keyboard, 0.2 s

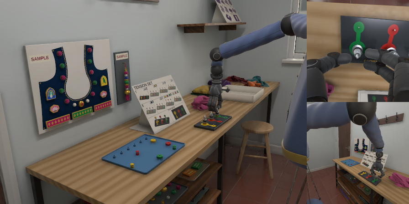R 383 527 1673, 0 100 0, -59 0 -81, 27, tips 0 -25 159, 15 24 160, -15 24 160. Camera 581, -1 26 96, 100 4 0

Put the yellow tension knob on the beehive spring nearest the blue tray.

> r16 s1 x1
